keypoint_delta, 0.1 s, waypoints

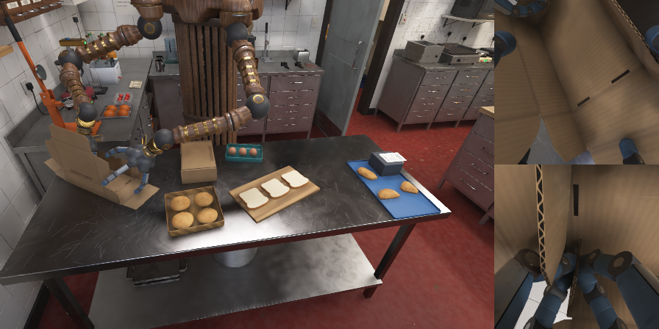R -777 801 1013, -28 90 -34, 40 -21 -89, 2, tips 0 -11 178, 10 2 177, -1 10 177, -10 -3 178. L -522 752 936, -75 66 4, 27 25 93, 195, tips 0 106 179, 98 0 182, -1 -109 178, -101 -1 180. Base. Camera 1723, 2 59 81, 100 -4 0

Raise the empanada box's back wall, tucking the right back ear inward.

R501503499504501498501503506t500523485i470498477m501470478r532503476 L496512503491485503490490512t500501500i500500500m501502501r501501501 B500500500
